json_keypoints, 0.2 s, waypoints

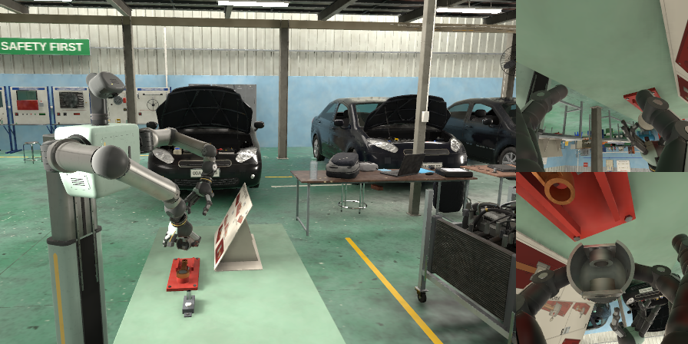R 393 43 96, -17 57 -81, -98 -13 12, 51, tips 0 -36 136, 23 77 145, 0 33 135, -23 78 145. L 283 367 129, -5 -55 -84, 98 -19 7, 73, tips 0 46 145, 23 -99 132, 0 -45 147, -23 -100 132. Base. Camera 1170 -1341 684, -31 93 -19, 95 32 0
{"right": {"points": [413.8, -25.2, 192.7, 428.5, 47.3, 91.7, 358.4, 38.2, 100.0], "thumb": [0.0, -35.8, 135.6], "index": [23.0, 77.5, 144.8], "middle": [0.0, 33.1, 134.5], "ring": [-23.0, 77.5, 144.8]}, "left": {"points": [288.4, 432.1, 229.0, 328.5, 357.7, 132.0, 237.4, 375.7, 125.2], "thumb": [0.0, 46.3, 144.8], "index": [23.0, -99.3, 132.1], "middle": [0.0, -44.6, 146.5], "ring": [-23.0, -99.7, 131.8]}, "base": [0.0, 0.0, 0.000]}

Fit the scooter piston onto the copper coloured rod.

{"right": {"points": [422.4, -32.8, 173.1, 425.4, 41.9, 75.1, 372.9, 22.8, 74.9], "thumb": [0.0, -16.9, 128.1], "index": [23.0, 77.6, 144.7], "middle": [0.0, 8.9, 125.5], "ring": [-23.0, 77.6, 144.7]}, "left": {"points": [288.4, 432.3, 229.1, 328.5, 357.8, 132.1, 237.3, 375.8, 125.3], "thumb": [0.0, 45.5, 145.0], "index": [23.0, -103.3, 128.1], "middle": [0.0, -44.7, 146.4], "ring": [-23.0, -103.6, 127.8]}, "base": [-0.1, 0.1, 0.000]}
